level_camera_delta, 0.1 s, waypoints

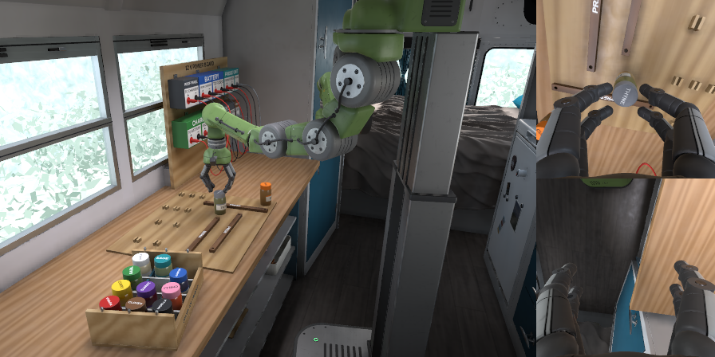R 252 465 1634, 0 100 0, -99 0 12, 126, tips 18 -74 147, 18 74 147, -18 74 147, -18 -74 147. L -172 524 1250, 0 100 0, -100 0 8, 35, tips 18 26 146, 18 -25 147, -18 -26 147, -18 26 146. Base. Camera 634, 0 37 93, 100 0 0

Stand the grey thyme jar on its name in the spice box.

R500500501500500500500r500500500 L500517501499500501490t500495500i500506499m500506499r500496500 B500500500
